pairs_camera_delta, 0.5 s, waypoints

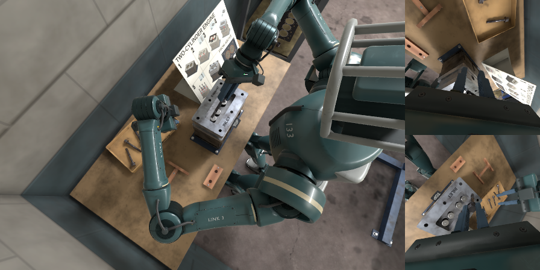R 71 -127 636, -37 61 70, -79 18 -58, 16. L -102 -63 701, 19 2 98, -25 -96 7, 25. Base. Camera 898, -1 -32 -95

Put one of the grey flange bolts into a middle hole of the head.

R: position x=+20 y=-4 z=+0 rotation rx=+23.6 ry=-16.7 rz=-41.1 grip=-16 | L: position x=-89 y=+7 z=+88 rotation rx=+1.5 ry=-9.9 rz=+40.4 | base forward=+0 left=+0 turn_left=+0.0
